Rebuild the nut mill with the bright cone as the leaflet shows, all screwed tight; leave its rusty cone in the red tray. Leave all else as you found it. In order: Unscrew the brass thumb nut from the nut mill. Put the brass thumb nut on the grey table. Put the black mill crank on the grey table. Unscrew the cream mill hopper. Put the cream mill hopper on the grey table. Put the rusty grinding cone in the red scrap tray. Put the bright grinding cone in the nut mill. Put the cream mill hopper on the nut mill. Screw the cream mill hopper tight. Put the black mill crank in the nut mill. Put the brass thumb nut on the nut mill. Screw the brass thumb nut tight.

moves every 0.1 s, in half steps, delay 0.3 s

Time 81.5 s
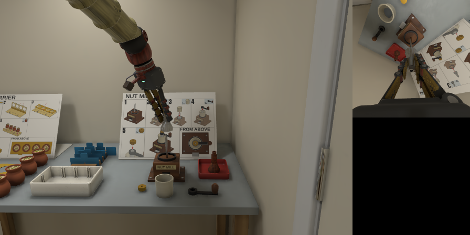C514 R490553468530591528432501573019e438458354

R499502494
R497510493500498500500
R499516494
R501516496
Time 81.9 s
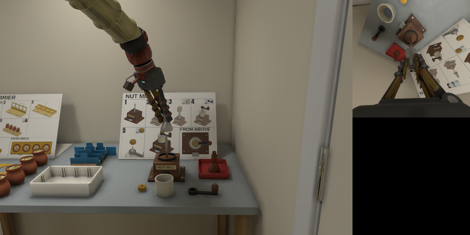C514 R490553469530591528431501573019e438458354

R499518497
R499518497
R499526497
R502532497
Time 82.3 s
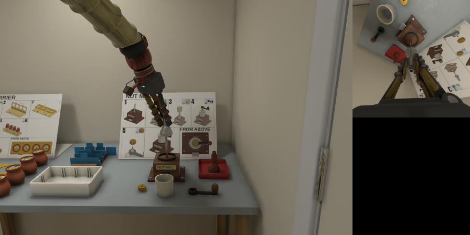C514 R490558468530591528431501572019e438459354

R502534497
R502522497
R499508497
hold
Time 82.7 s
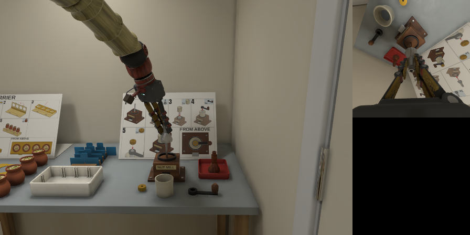C514 R490564468530591527431501572019e439461356

hold
hold
R502496497
R502498497
R499500497502492501500
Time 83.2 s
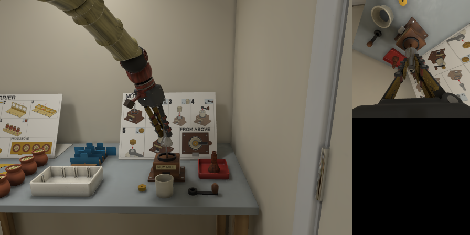C514 R490567468530591528431501572019e439462357

R499500497502476501500
R502498497500464500500
R502498497500462500500
R501500498500462500500
R502500497500462500500
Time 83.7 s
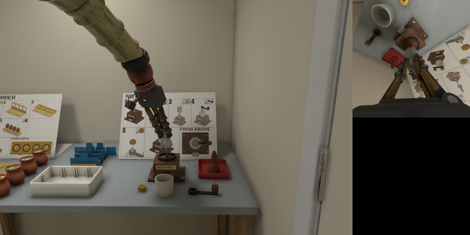C514 R490568468527591530426500567019e440461356

R502500497500462500500
R501500498500466500500
R499502497500474500500
R499504497501482498500
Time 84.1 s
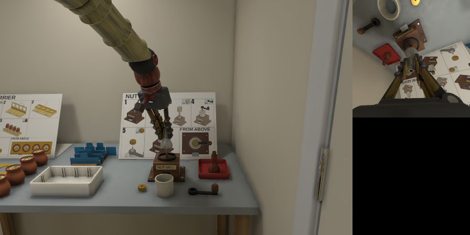C514 R490569468518591536410500544019e442461354

R499506497
R499508497
R499508497
R499508497
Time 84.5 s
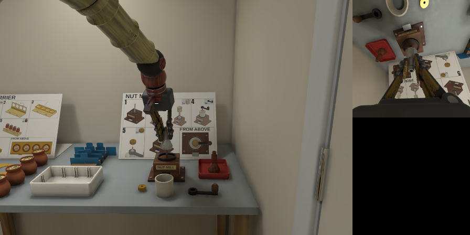C514 R490570468511591539403500525019e444461354

R499506497
R499506497
R499508497
R501508498500502500500
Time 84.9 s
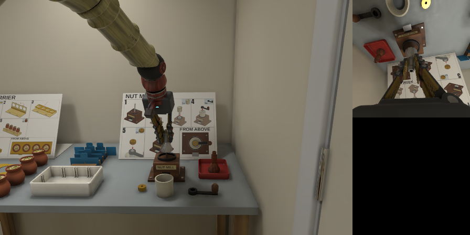C514 R490573468511591539403501525019e445462354

R499504497502510501500
R499502497502522501500
R499498497500532500500
R498498499500536500500
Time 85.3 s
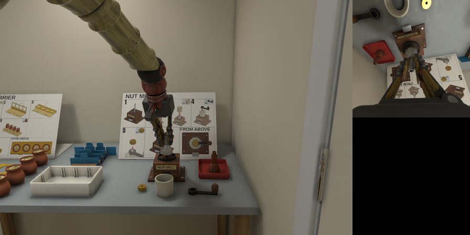C514 R490575468511591539403501525019e445463355

R498498499500538500500
R498500499500538500500
R498500499502538501500
R499500497502536501500
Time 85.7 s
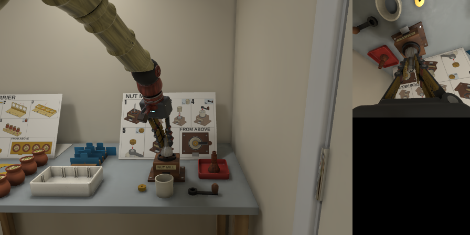C514 R490576468518591536410500544019e443463356

R499502497502528501500
R499504497500516500500
R501506498500508500500
R501504498
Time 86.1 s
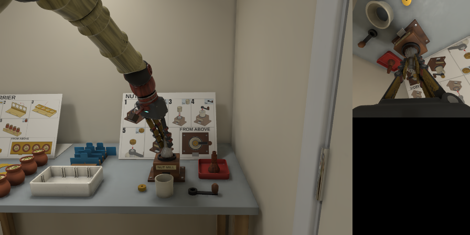C514 R490577468528591530427500568019e441465359

hold
R499496497
hold
hold
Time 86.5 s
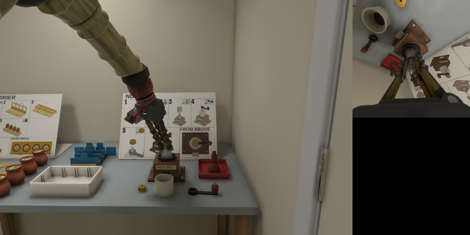C514 R490579468530591528431500572019e440466360

hold
R501498498500500500516
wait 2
Re502512501
hold
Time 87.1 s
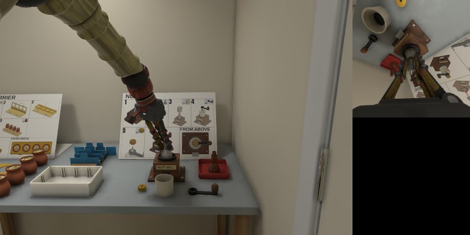C514 R490579468530591528431501572019e440466360

R501498496
hold
hold
hold
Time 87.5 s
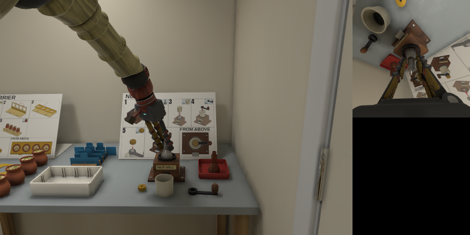C514 R490579468530591528431500572035e440466360

hold
R497484493
R492468487500500500540
R483442482500500500540
R479430474498496499540
R483438460489476498540
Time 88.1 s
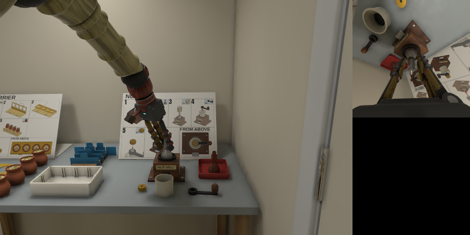C514 R489577467530591528431500572035e440465359

R492468447476452496540
R503496440467430495540
R509516439460414495500
R512528438461406498500
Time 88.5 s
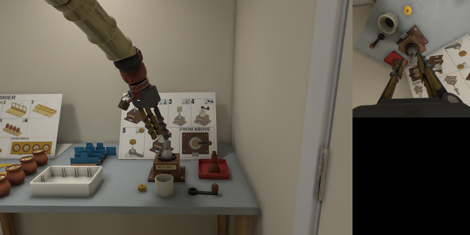C514 R485566461528592527423505564039e437459352

R511534440464404500500
R512538441467400502500
R513542444470398506500
R511548450475400510500
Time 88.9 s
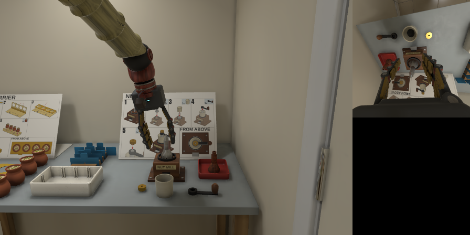C514 R487570450517597516402516506073e440457350

R511550457478408512500
R506544468486432510500
R504534483494462506500
R501518491498486503500
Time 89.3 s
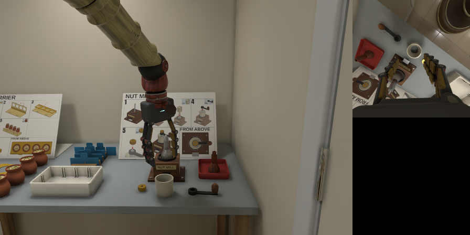C514 R489579439504600504422506437077e445460352

hold
R499498497500500500500
hold
hold
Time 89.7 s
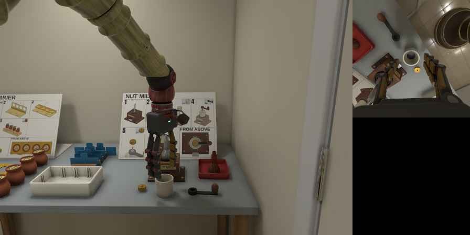C514 R490586436499600500440499420077e449463355

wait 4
R498496499
hold
hold
hold
R499508497
R498522499501500498500
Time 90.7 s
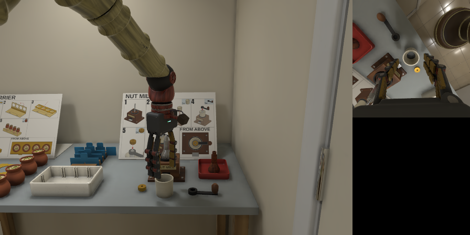C514 R489586436500600500440499420077e449463355

R498542499
R500548500
R499542497
R501526498
R499510497
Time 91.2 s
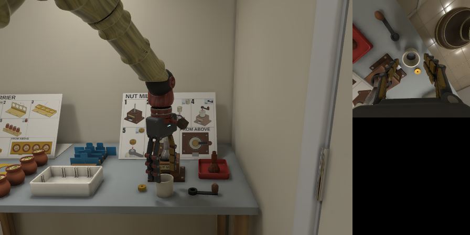C514 R489591436500600500440500420077e449465357

hold
hold
R499496497500500500474
hold
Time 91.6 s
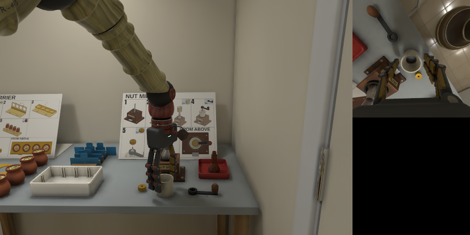C514 R489598436500600500440500420077e451467359

hold
hold
hold
hold
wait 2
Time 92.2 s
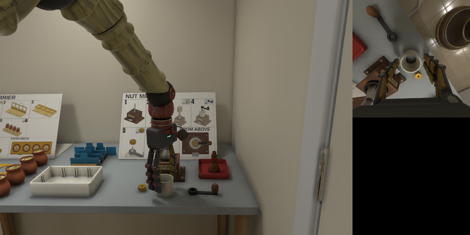C514 R489598436500600500440500420073e450467359

hold
hold
hold
R500498500500500500490
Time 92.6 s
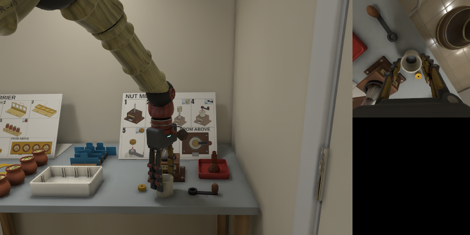C514 R489598436500600500440500420057e450467359

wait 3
R499498497
hold
hold
R499484497
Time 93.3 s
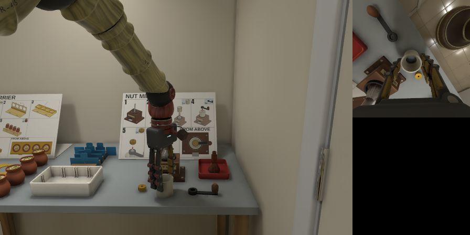C514 R489597436500600500440500420057e450467359

R500466500500496500500
R501436506500478500500
R501412513500456500500
R500392529500428500500
R500384543500408500500
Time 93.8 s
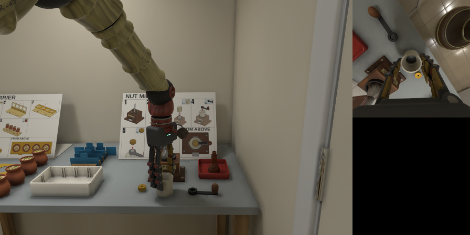C514 R489595436500600500441500419057e450466358

R502388559500398500500
R503394569500396500500
R503404579500396500500
R502416585500400500500
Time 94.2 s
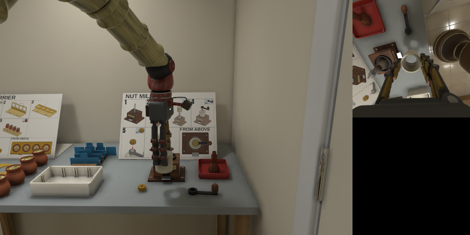C514 R489575442500600500484500401056e448462355

R502440580501416498500
R502464570503438499500
R501492546502464501500
R502508523502484501500
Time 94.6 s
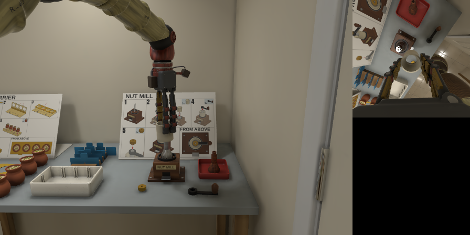C514 R490556458500600499554499416056e449465364

R501510506
hold
hold
hold
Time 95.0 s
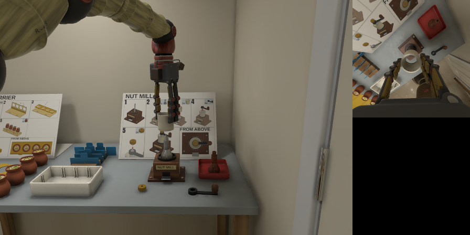C514 R491553469500600499577500436057e450471372

hold
hold
hold
hold
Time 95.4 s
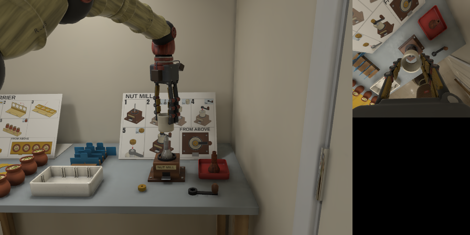C514 R491554469500600500577500436057e450471372

hold
R499510497
R499528497
R501552496
R499566497
R499576494
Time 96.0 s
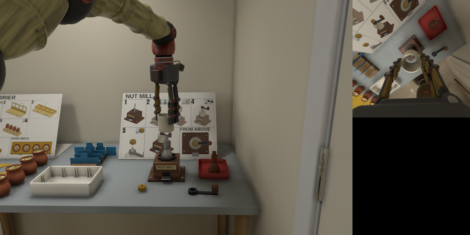C514 R491555469500600500577500436057e451472372

R499572497
R501556496
R499536497
R499520497
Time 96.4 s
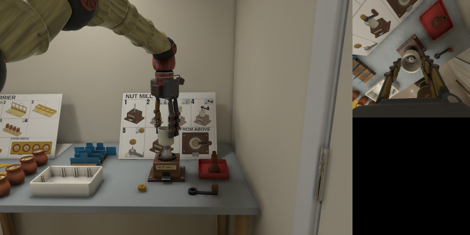C514 R490568469500600500577500436057e451475374

R499510497
hold
R499498497
hold
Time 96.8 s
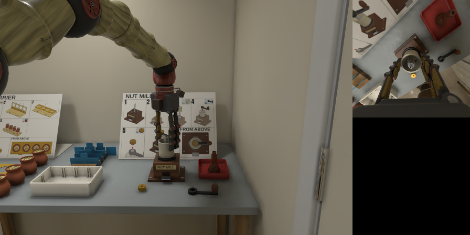C514 R490578469500600500577500436057e452477375

hold
R499498497500524500500
R499498497500552500500
R499498497500582500500
R498498499500602500500
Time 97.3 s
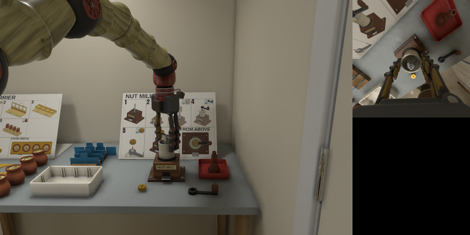C514 R490579469500600500576500436056e452477375

R498500499500612500500
R498500499500612500500
R498500499500612500500
R498500499502614501500
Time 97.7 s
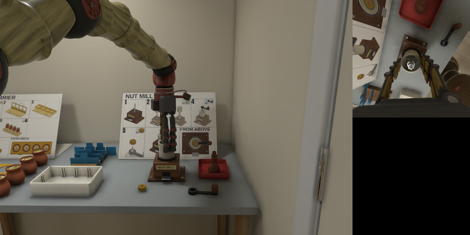C514 R490579469500600500515500401057e452478376

R500500500502614501500
R500500500502614501500
R500500500502614501500
R500500500502614501500
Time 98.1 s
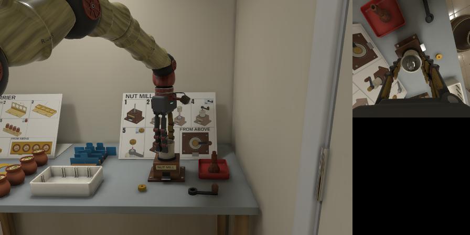C514 R490579469500600500447500415057e452478376

R500500500500614500500
R500500500500612500500
R500500500502612501500
R501500498502614501500
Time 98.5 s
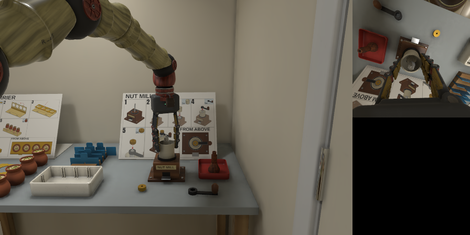C514 R491579469500600500402500480057e452478376

R501500498502614501500
R501500498502614501500
R501500498502614501500
R501500498502614501500
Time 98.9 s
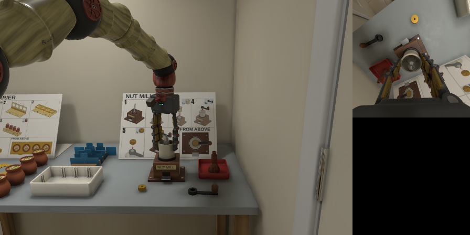C514 R491579469500600499424500565056e452478376

R501500498502614501500
R501500498502612501500
R501500498502612501500
R501500498502614501500
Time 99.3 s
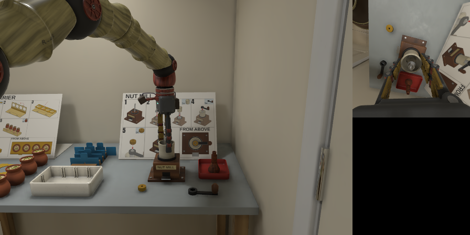C514 R491579469500600499486501599057e452478376

R499500497503614499500
R499500497503614499500
R499500497501614498500
R499500497500610500500
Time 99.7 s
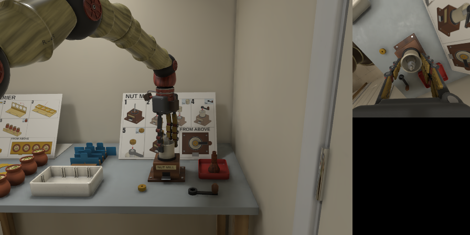C514 R491579469499600500569501572057e452478376

R499500497500592500500
R499500497501570498511
R499500497501540498500
hold
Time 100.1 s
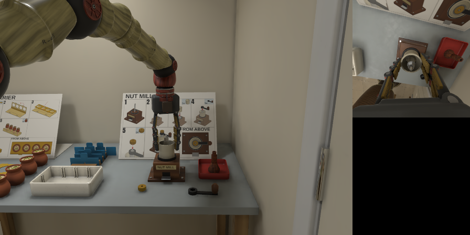C514 R491579469499600500599501511056e452478376

hold
hold
hold
R501496496500496500500
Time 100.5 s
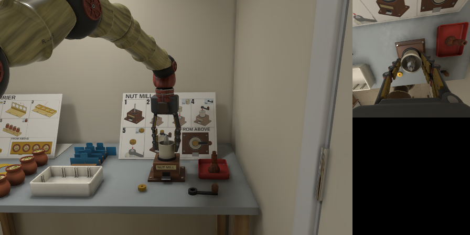C514 R490580469500600500599500487065e452478376

R501496498500476500500
R501496498500448500500
R501496498500418500500
R499496497500398500500
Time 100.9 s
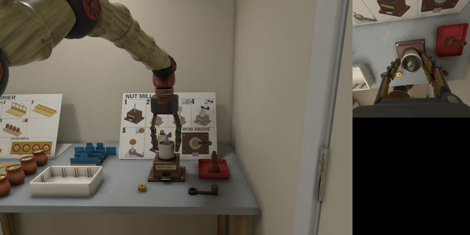C514 R490580469500600500599500489068e452478376

R499496497500388500500
R499496497500386500500
R501496498500386500500
R501496498500386500500
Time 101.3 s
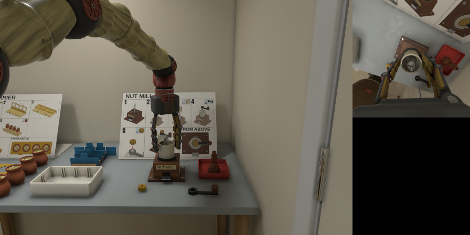C514 R490580469500600500588500548068e452478376

R501498498500384500500
R501498496500384500500
R501496496500386500500
R499496497500386500500
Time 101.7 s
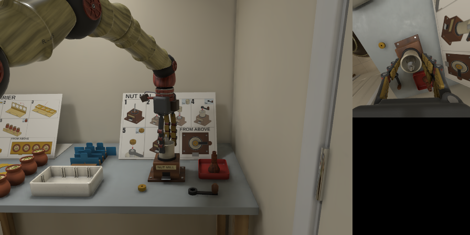C514 R490580469500600500524500597068e452478376

R501496498500386500500
R501498498498386499500
R501496498501386498500
R499498497500384500500
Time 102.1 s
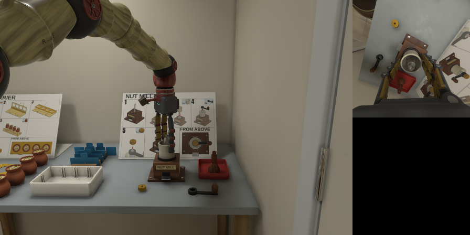C514 R490580469499600500437500578068e452478376

R501496496500384500500
R499498497500386500500
R499496497501386498500
R499496497501388498500
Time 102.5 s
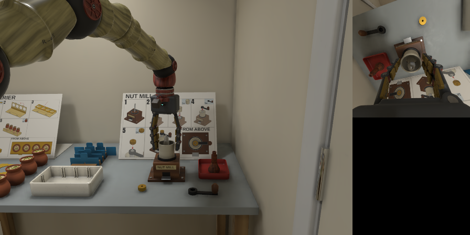C514 R491580469500600499401500517068e452478376

R499496497500406500500
R501496498500430500500
R501498498500460500500
hold
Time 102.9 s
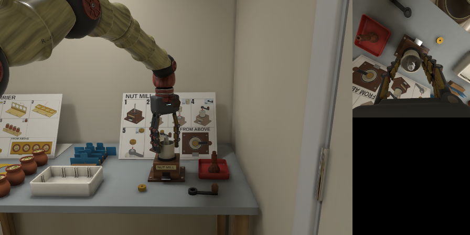C514 R490580469500600500419500441068e452478376

hold
hold
R499496497500500500496
R501494496500500500480
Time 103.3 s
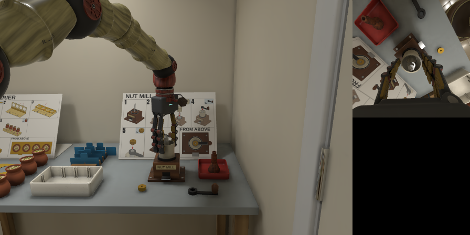C514 R490580469500600500436500423068e452478376

hold
hold
hold
hold
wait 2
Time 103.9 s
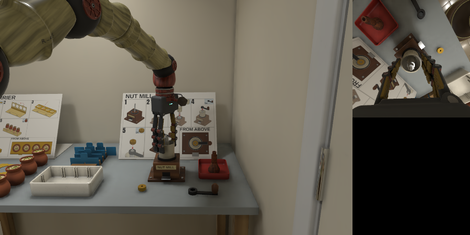C514 R491579469500600500436500423057e452478376

hold
R499498497500504500500
R499498497500524500500
R499498497500548500500
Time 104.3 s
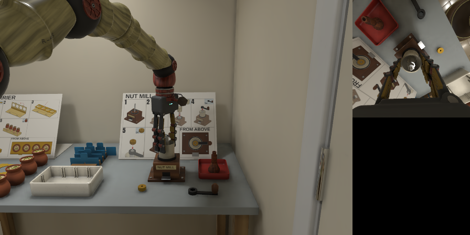C514 R491579469500600500436500423056e452478376

R499498497500572500500
R501498498500592500500
R501498498500602500500
R501498498502604501500
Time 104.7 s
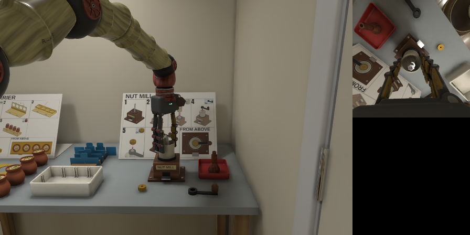C514 R491579469500600500424500435056e452478376

R501498498502604501500
R501498498500604500500
R501498498500602500500
R501498498502602501500
